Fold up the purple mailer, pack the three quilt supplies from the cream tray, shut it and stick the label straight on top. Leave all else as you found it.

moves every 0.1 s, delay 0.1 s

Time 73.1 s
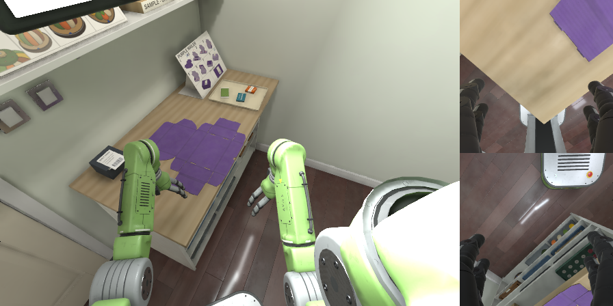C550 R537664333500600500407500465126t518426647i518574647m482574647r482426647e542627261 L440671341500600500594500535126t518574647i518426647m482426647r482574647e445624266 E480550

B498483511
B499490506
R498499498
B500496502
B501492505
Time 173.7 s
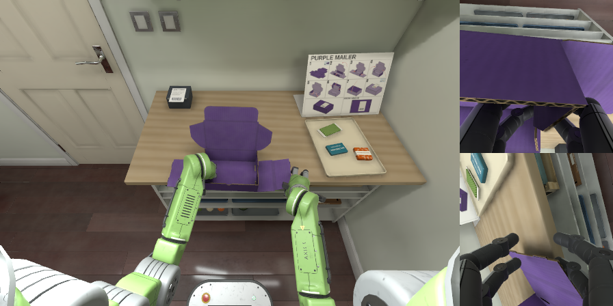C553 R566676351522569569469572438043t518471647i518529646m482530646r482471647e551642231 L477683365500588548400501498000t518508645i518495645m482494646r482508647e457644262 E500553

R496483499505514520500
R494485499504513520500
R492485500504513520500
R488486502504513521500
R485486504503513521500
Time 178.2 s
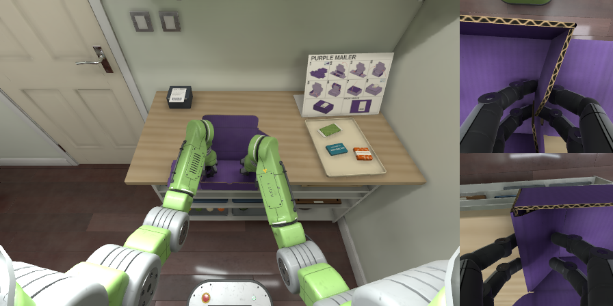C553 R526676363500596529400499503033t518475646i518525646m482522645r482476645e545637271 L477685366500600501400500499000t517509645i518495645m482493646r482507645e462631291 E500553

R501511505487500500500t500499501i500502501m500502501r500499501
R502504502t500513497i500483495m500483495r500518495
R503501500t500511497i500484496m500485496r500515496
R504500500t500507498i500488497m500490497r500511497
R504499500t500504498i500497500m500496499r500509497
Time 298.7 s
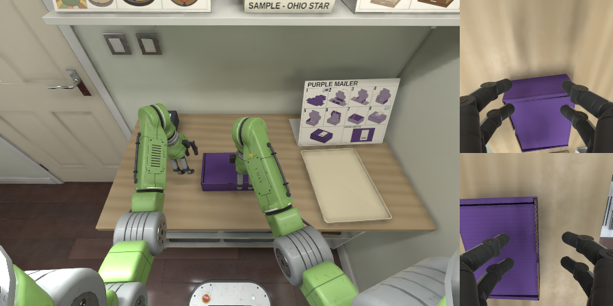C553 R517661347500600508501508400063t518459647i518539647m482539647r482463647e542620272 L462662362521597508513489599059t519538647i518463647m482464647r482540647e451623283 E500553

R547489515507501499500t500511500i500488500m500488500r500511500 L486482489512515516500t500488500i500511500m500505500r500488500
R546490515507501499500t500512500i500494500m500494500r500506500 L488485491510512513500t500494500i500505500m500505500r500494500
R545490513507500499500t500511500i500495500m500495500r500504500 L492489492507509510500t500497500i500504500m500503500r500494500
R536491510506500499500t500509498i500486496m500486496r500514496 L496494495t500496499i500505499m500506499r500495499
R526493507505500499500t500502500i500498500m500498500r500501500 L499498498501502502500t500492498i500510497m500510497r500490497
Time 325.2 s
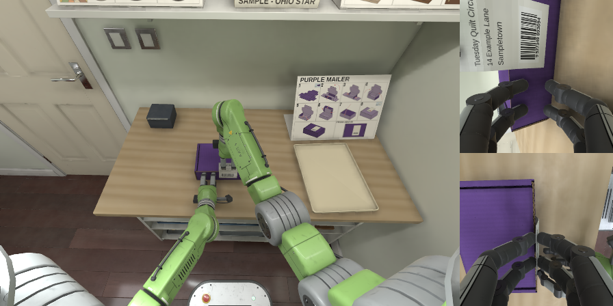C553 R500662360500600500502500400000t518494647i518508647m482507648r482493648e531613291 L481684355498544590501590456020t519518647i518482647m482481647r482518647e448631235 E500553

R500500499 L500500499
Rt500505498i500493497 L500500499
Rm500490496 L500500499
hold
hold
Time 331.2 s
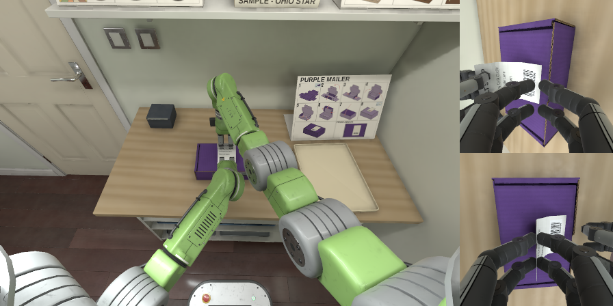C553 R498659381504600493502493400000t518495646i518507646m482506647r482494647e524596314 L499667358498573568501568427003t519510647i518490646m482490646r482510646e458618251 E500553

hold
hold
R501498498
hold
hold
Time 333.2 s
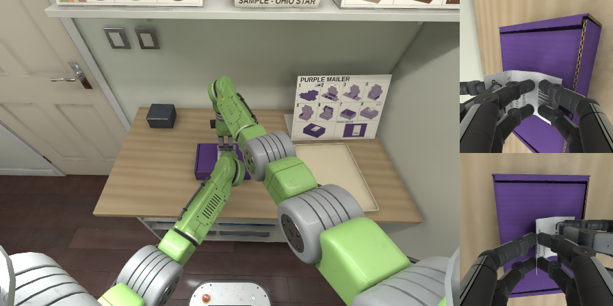C553 R498664383504599490503490401000t518495646i518507646m482506647r482494647e523591317 L500672370499575566501566425004t519510647i518490646m482490646r482510646e463619261 E500553

hold
hold
hold
L501501499
L501502499
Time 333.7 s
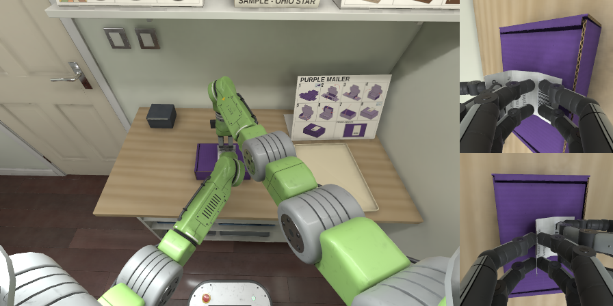C553 R498664383504599490503490401000t518495646i518507646m482506647r482494647e523591317 L500672370499575566501566425004t519510647i518490646m482490646r482510646e463619261 E500553

Ri500494498m500489495r500510495 L500503500
L500503500
L500504499
R501499498 L500505499
hold
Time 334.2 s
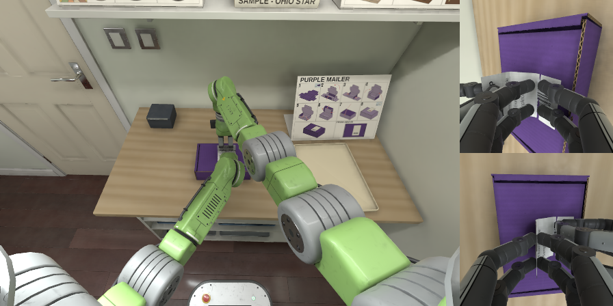C553 R498664383504599490503490401000t518495646i518507646m482506647r482494647e523591317 L501673370499575567501567425002t519509646i518490646m482490646r482509646e463619262 E500553

Lt500502501r500502501
Lt500503501
Lr500503501
Lr500504502
Lt500504502
Lr500504502
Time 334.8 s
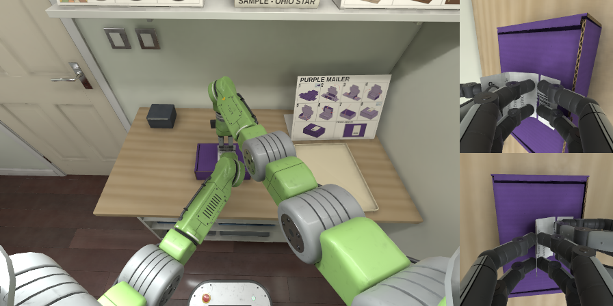C553 R498663383504599490503490401000t518495646i518507646m482506647r482494647e523591318 L501673371499575567501567425002t518508646i518490646m482490646r482508646e463619262 E500553

L500506499499500500500t500504502r500504502
L500507499498499500500r500505502
L499508499497499500500t500505502
Rt500504498i500496498m500492496r500507497 L499509499497500500500t500506502
R501499500t500501499i500499499m500497499r500503499 L499510499t500507503r500507502
R501499501501500500500t500499500i500501500m500501500r500499500 L499511499498500500500t500508503r500508502
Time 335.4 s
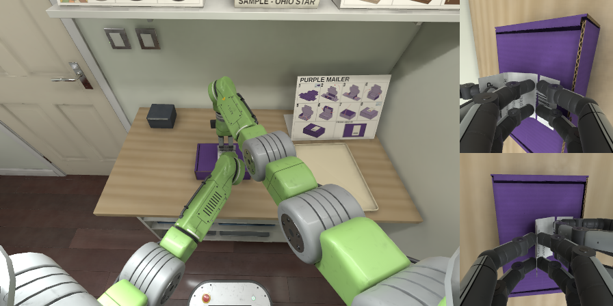C553 R498663383504599491503490401000t518495646i518507646m482506647r482494647e523591318 L501674371499576564501565424001t518507645i518490646m482490646r482507646e464619264 E500553

R501499502502500500500t500499500i500501500m500501500 Lr500509503
R501499502502500500500t500498500i500502500m500502500r500498500 Lt500510504r500511503
R501499503502500500500t500497500i500503500m500503500r500497500 Lr500511504
R501499502t500494500i500506500m500507500r500494500 Lt500511504r500512504
R500499502501500500500t500488500i500510501m500510500r500488500 Lt500512504r500513504
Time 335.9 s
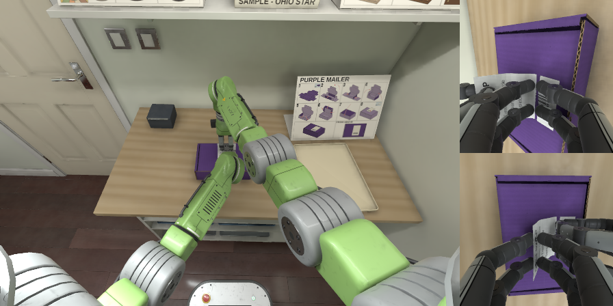C553 R498663385504600493503493400002t518492646i518510646m482508647r482492647e524593317 L501674371499577564501564423001t518507645i518490646m482490646r482506645e464619264 E500553

Rt500488500i500507501r500488500
Rt500490499i500504500r500489499 Lt500512504r500513504
Rt500494500i500503500m500505500 L499511498t500513505r500514504
R501496501i500503500 Lt501514505r500515504
Rt500501500i500497499m500497499r500502499 Lr500515505
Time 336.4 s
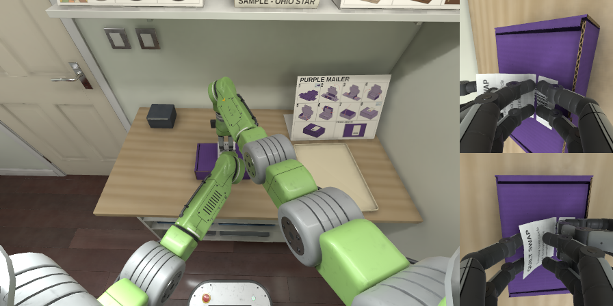C553 R498664385504600494503493400020t518479646i518516646m482515646r482481646e523593317 L501674371499577564501564423001t518507645i518491646m482491646r482507645e464619264 E500553

R500497501502500500500t500506498i500492497m500491497r500508498 Lt501515505i500498501r500515505
R500497504504500501500r500508498 Lm500498501r500516505
R500497506505500501500t500504499m500494498 Lt501515505i500499500m500499500
R500497506504500501500t500499502i500508503m500509503r500494502 Lr500516505
Rm500511503r500491503 Li500501500
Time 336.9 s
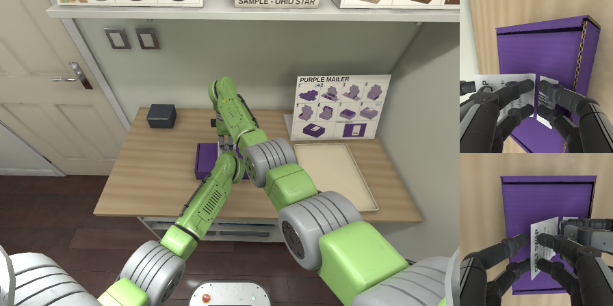C553 R498663386504600498503498400009t518484644i518509643m482507644r482489644e524595316 L501673372499576564501564424003t518509646i518489647m482490647r482508646e464619264 E500553

Rm500510503r500490503 Lt501515505
R501500500500500500500m500504501r500491502 L500500500500500500500t501516505r500517505
hold
Rr500499499
Rr500502499 Lt500508502r500509502
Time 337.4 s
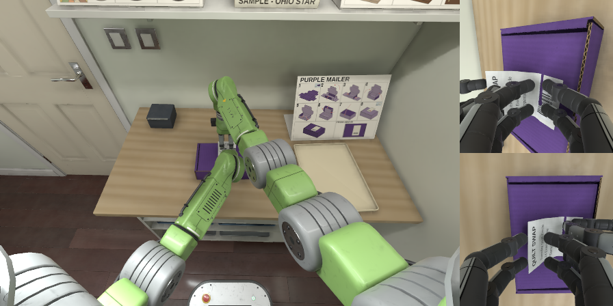C553 R498663387504600499503499400020t518482647i518517647m482518647r482479648e524596315 L501672372500576565501565424009t519515648i518490647m482490646r482515649e464618264 E500553

Rr500503499 Lt500507502r500508502
R500500498 Lt500506502r500507502
Lt500504502r500505502
Lt500503501m500501500r500504501
R501498501502500500500 L499513496498500500500t500503501r500504501
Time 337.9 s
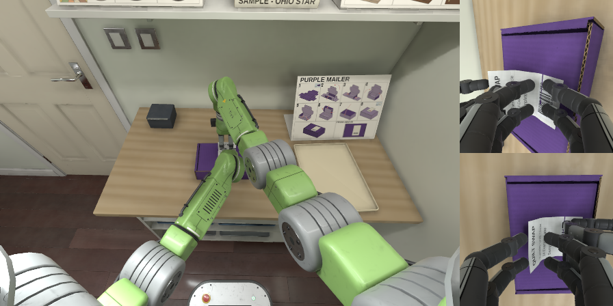C553 R498663387504600499503499400020t518482647i518518647m482518647r482481647e524596315 L501672372500576565501565424008t519515648i518490647m482490646r482515649e464618264 E500553

R501496504504500501500 L498522493497499501500t500503501r500504501
R501497505504500501500 L498523493496499501500t500504502r500505502
R501499505503500501500 L498520496t500508503
Lr500513504
Lt500513505r500515505
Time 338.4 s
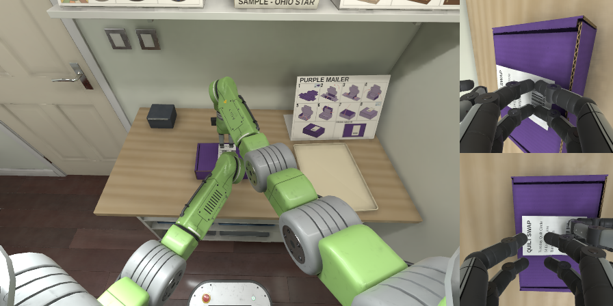C552 R498662390502600505503505400020t518482647i518518647m482518647r482482647e525598315 L501674372499577563502563423000t519505645i518490647m482490647r482504645e464619266 E500553

Lt500514505r500516505
Lt500515505r500518506
Lt500516505r500519506
Lr500520506
Lt500517506r500520506
R500501503 Lt500517506r500521506
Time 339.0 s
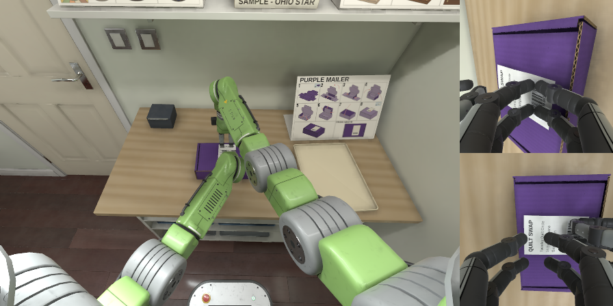C553 R498662390502600505503505400020t518482647i518518647m482518647r482482647e525598315 L501674372499578563502563422000t519506644i518490647m482490647r482505645e464619266 E500553

R500502504 Lt500518506r500522506
Lr500523507
Lt500518506r500524507
Lt500519506
Lr500525507
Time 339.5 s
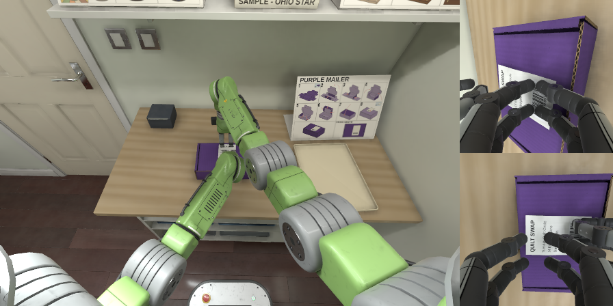C553 R498662391502600505503505400020t518482647i518518647m482518647r482482647e525597316 L501674372499577563502563423001t519507645i518490647m482490647r482506645e464619266 E500553

R500505502501500500500t500501499i500498499m500498499r500502499
R501515503502501501500t500505499i500493498m500493498r500507498 Lt499519506r500526507
R501521505502501502500t500502500i500498500m500498500r500502500 Lr500527507
R501523506502500502500t500501500i500498500m500498500r500502500 Lt499520506
R501519505502500501500t500504499i500493498m500493498r500507498 Lr500528507
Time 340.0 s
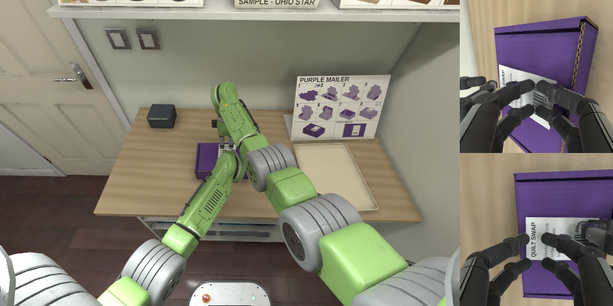C552 R498667392501600507502507400012t518485646i518514646m482514646r482486646e525599316 L501674372499577564502564423001t518507645i518490647m482490647r482507645e464619266 E500553

R501515503t500501500i500499500m500499500r500501500
R500510502t500500501i500503501m500502501r500498501 Lr500529507
R500510500t500498501
R501511499m500505502 Lr500530506
Ri500505502m500506502
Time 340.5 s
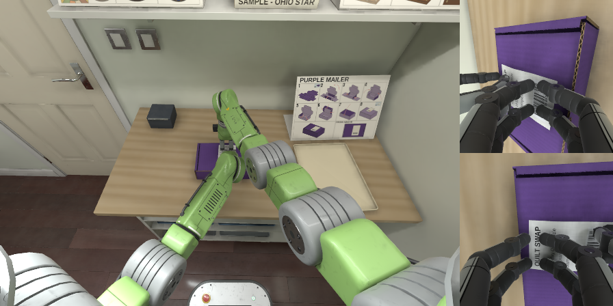C552 R498673394500600509502509400010t518485647i518511645m482511645r482486646e525598318 L501674372499577564502564423002t518508645i518490647m482490647r482508646e464619266 E500553

R501510500500500500500i500507503m500507503 L498513493500500500500t500526505i500494500m500494500r500537505
Rm500508503 L497500487504500501500t500530504i500492499m500492500r500541503
R501509498i500507503m500507503 L496495479509499501500t500529503r500540502
Ri500506503m500507503 L496498473513499500500i500496500
Ri500506504m500507504 L496507470515500501500t500505500i500501500m500500499r500510500
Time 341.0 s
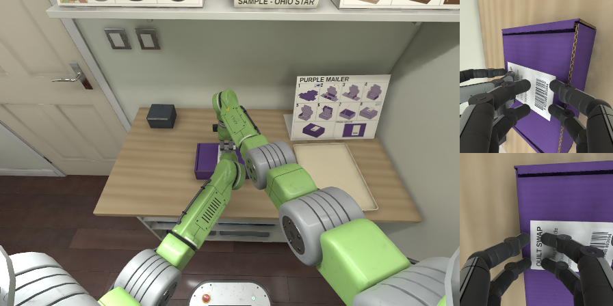C553 R498673393500600509502509400013t518485647i518514645m482513645r482485646e525598317 L500670368498571570501570429027t518527648i518484646m482484646r482528649e461620259 E500553

L496520469515500501500t500485496i500514495m500514494r500476494
Ri500507504m500507504 L497528473515500501500t500470489i500530485m500530485r500448482
Rm500508504 L499530479514500500500t500460481i500539473m500540474r500441469
L500530485511500500500t500505503i500485506m500486506r500507503
L500524493506501500500t500505503i500487506m500488506r500505504
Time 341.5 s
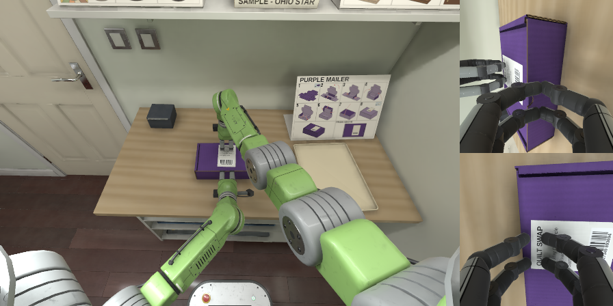C553 R498673394500600510502510400013t518485647i518514646m482514646r482485646e525598317 L499679354497550587501587450000t518510642i518500639m482499639r482509641e452628244 E500553

Ri500507503m500508503 L500516502t500508504i500483507m500484507r500509505
Ri500508503 L500508510501500500500
Rm500509503 L500503511
L499501506
hold
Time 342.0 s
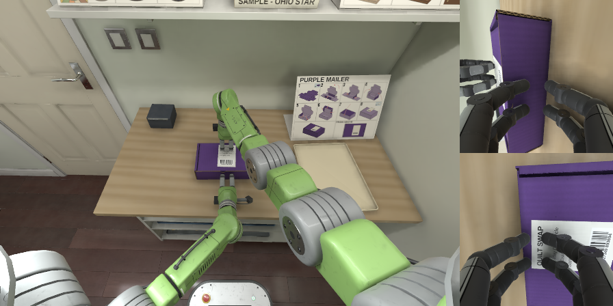C553 R498673394500600510502510400013t518485647i518514646m482514646r482485646e525598317 L499686355498544590501590456019t518518647i518483646m482483647r482517647e453632245 E500553

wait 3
Rm500509503
L500502501
hold
hold
Ri500508504 Lr500503500
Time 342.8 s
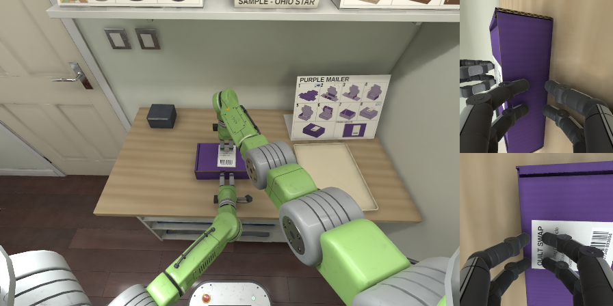C553 R498673394500600510502510401014t518485647i518515646m482515646r482485646e525598317 L499686356498545589501590455019t518518647i518483646m482483647r482516646e453632245 E500553

Rm500510503
hold
R501511493 L500499501r500504501
R501511491500500500500i500509503 L500497501
R501511489 L500496501r500504501
R501511487500500500500 L500496501r500502501
R501510487500500500500i500512504m500511504 Lm500499500r500499500
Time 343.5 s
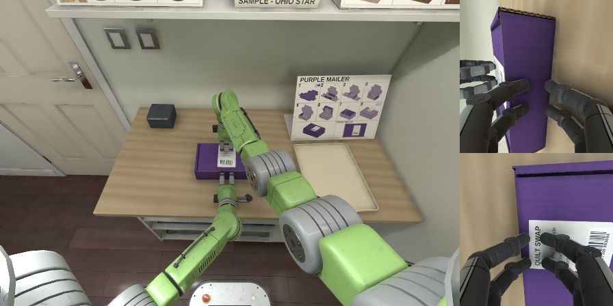C553 R498673392500599511502511401011t518485647i518512646m482514646r482485646e525602314 L499685356498545589501589455019t518518647i518483646m482483647r482520647e453632244 E500553

R501510487500500500500i500513504 Li500498501
L501499500m500498500
Ri500514504m500512504 Lm500498500
Li500497501
Ri500514504 L500500500
Ri500514504m500512504
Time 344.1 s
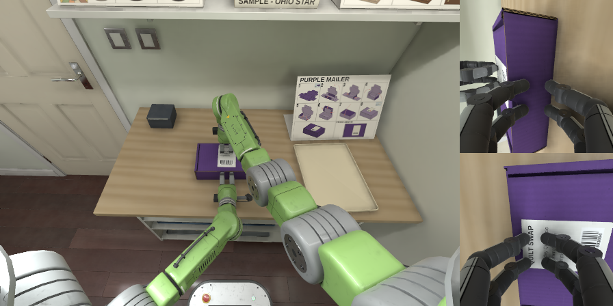C553 R498673390500599512502512401013t518485647i518514646m482514646r482485646e526607310 L499685356498544590501590456019t518518647i518483646m482482646r482519647e453632245 E500553

Rm500512504 Li500497501
hold
hold
Li500496501
Rm500512503
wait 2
R502511485
R502511475500500500500 Li500496501
R502510470 Lm500500501
R502510470500500500500
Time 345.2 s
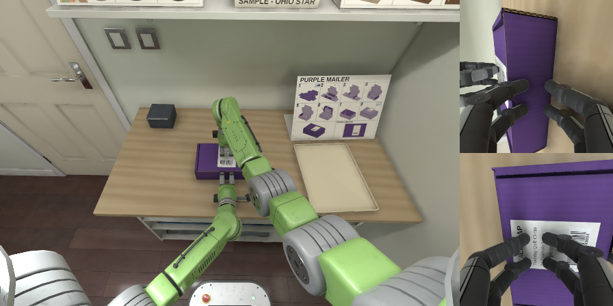C553 R498673384499599513502513401014t518485647i518515647m482516647r482485646e527612306 L499685356498544590501590456019t518518647i518483646m482482646r482519647e453632244 E500553

R501510472 Li500495501
R501510474499500499500m500510503
R501509478499500499500
R501509482 Lm500499500
R501509488499500500500m500509503
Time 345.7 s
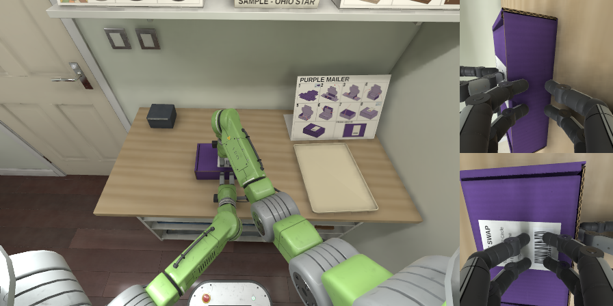C553 R498673373500599515502515401015t518485647i518516647m482516647r482485646e529622295 L499685356498544590501590456020t518518647i518482646m482482647r482519647e453632245 E500553

hold
hold
Rm500508503 Li500496502m500499500
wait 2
R505492497500500500500i500511503 L495503487
R509476499501500500500t500497500i500514503m500511503r500497500 L487504475
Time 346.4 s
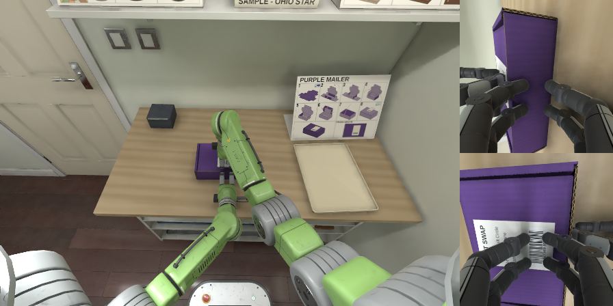C553 R498673372499599514502514401016t518485647i518517647m482517648r482485646e530623294 L499685356498544590501590456021t518518647i518481647m482482647r482519647e453632245 E500553

R518469499503500500500t500491500i500511499m500509499r500491500 L474499476i500501500
R528474494503500500500t500487500i500506497m500507497r500486500 L464493483i500503499
R537480492503500500500t500486500i500505497m500507497r500485500 L459489488
R541483492503500500500 L459485492t500502500i500499499m500498500r500502500
R543485492502500499500t500495500 L460482497503500501500t500508500i500493499m500492500r500508500e496495471
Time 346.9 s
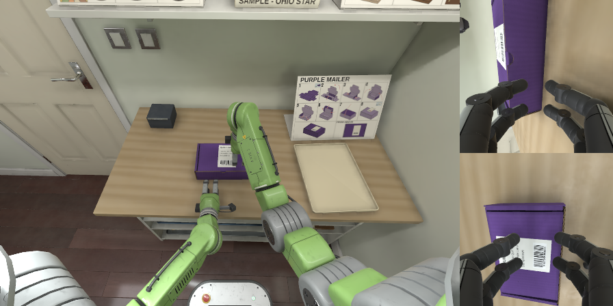C553 R513660370499598520502520402046t518470647i518532647m482531647r482471647e536624289 L482682346498545589501589455021t518518647i518481647m482481647r482518647e444628231 E500553

R543486492502500499500 L461478501505499501500t500510500i500491500m500491500r500510500e502501472
R543485492503500500500 L462475503506499500500t500507500i500493500e508501475
R541485492503500500500 L464474504506500500500r500504500e513498480
R533488493502500499500 L471478503505500501500
R524491495501501499500 L479484502504499501500
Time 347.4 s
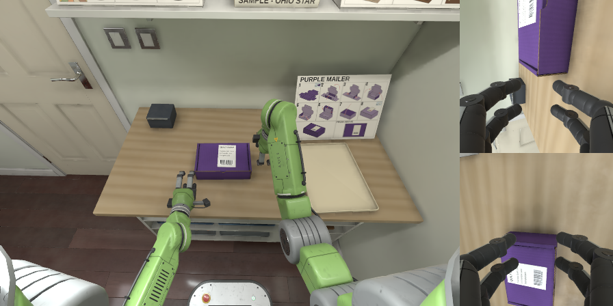C553 R535652366499597525502525403050t518467647i518533646m482533646r482467647e545626283 L461669347499537593501593463039t518528647i518472647m482473647r482528647e446625217 E500553

R513496497 L488491501
R504499499500500500500
hold
hold
hold
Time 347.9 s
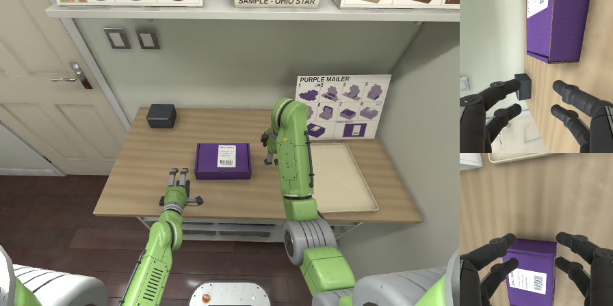C553 R540651366499597526502526403050t518467647i518533646m482533646r482467647e548626281 L457666347498535594501594465040t518528647i518472647m482472647r482528647e449622215 E500553

R500499498
R500499498
R500498497 L500498499
hold
R500499498
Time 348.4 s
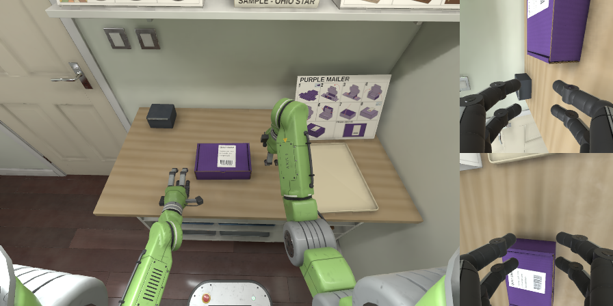C553 R539651365499597526502526403050t518467647i518533646m482533646r482467647e547626281 L457666347498535594500594465040t518528647i518472647m482472647r482528647e449622215 E500553

hold
hold
hold
hold
hold
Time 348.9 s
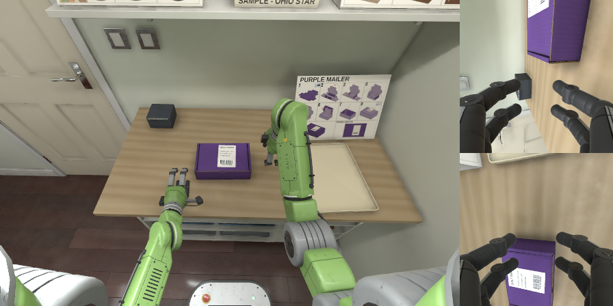C553 R539651365499597526502526403050t518467647i518533646m482533646r482467647e547626281 L457666347498535594500594465040t518528647i518472647m482472647r482528647e449622215 E500553

hold
hold
hold
hold
hold
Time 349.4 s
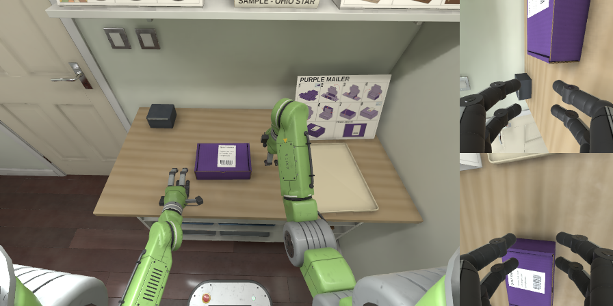C553 R539651365499597526502526403050t518467647i518533646m482533646r482467647e547626281 L457666347498535594501594465040t518528647i518472647m482472647r482528647e449622215 E500553

done
